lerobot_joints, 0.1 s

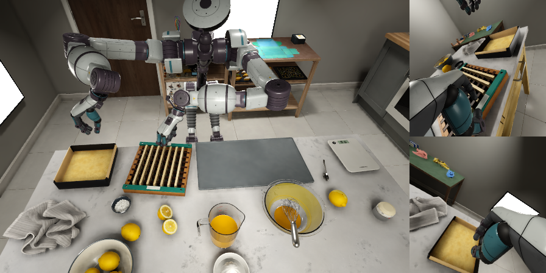R joints 159 66 -121 104 76 -115 123, 650 -537 259, 1 0 -100, -11 -99 0, 15, tips 22 40 153, 30 75 154, 6 76 155. L joints 117 14 -95 117 52 -70 71, 555 -242 54, -1 -2 -100, -76 64 0, 12, tips 24 -35 133, 26 -81 135, 9 -54 93. Torso joints 423. Base. Camera 1414 -140 913, -71 8 -70, 10 99 0
{"right_j1.pos": 158.6, "right_j2.pos": 66.4, "right_j3.pos": -121.2, "right_j4.pos": 104.2, "right_j5.pos": 75.6, "right_j6.pos": -114.8, "right_j7.pos": 122.9, "right_grip.pos": 12, "right_thumb_x.pos": 22.0, "right_thumb_y.pos": 40.3, "right_thumb_z.pos": 153.1, "right_index_x.pos": 29.9, "right_index_y.pos": 75.1, "right_index_z.pos": 154.4, "right_middle_x.pos": 5.8, "right_middle_y.pos": 75.6, "right_middle_z.pos": 154.6, "left_j1.pos": 117.1, "left_j2.pos": 13.6, "left_j3.pos": -95.0, "left_j4.pos": 116.7, "left_j5.pos": 52.0, "left_j6.pos": -69.8, "left_j7.pos": 71.1, "left_grip.pos": 10, "left_thumb_x.pos": 24.5, "left_thumb_y.pos": -35.0, "left_thumb_z.pos": 133.0, "left_index_x.pos": 25.9, "left_index_y.pos": -80.9, "left_index_z.pos": 134.9, "left_middle_x.pos": 8.8, "left_middle_y.pos": -54.2, "left_middle_z.pos": 92.8, "t1.pos": 423.1, "forward.pos": 0.0, "left.pos": 0.0, "turn_left.pos": 0.0}

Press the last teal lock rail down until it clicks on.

{"right_j1.pos": 158.6, "right_j2.pos": 66.3, "right_j3.pos": -121.2, "right_j4.pos": 104.1, "right_j5.pos": 75.6, "right_j6.pos": -114.7, "right_j7.pos": 122.9, "right_grip.pos": 12, "right_thumb_x.pos": 21.9, "right_thumb_y.pos": 40.4, "right_thumb_z.pos": 153.1, "right_index_x.pos": 29.9, "right_index_y.pos": 75.2, "right_index_z.pos": 154.3, "right_middle_x.pos": 5.9, "right_middle_y.pos": 75.0, "right_middle_z.pos": 154.5, "left_j1.pos": 116.7, "left_j2.pos": 11.5, "left_j3.pos": -94.7, "left_j4.pos": 116.8, "left_j5.pos": 49.9, "left_j6.pos": -77.5, "left_j7.pos": 80.4, "left_grip.pos": 10, "left_thumb_x.pos": 24.3, "left_thumb_y.pos": -34.8, "left_thumb_z.pos": 132.9, "left_index_x.pos": 25.9, "left_index_y.pos": -80.9, "left_index_z.pos": 134.9, "left_middle_x.pos": 8.8, "left_middle_y.pos": -54.2, "left_middle_z.pos": 93.0, "t1.pos": 423.3, "forward.pos": 0.1, "left.pos": 0.1, "turn_left.pos": 0.0}
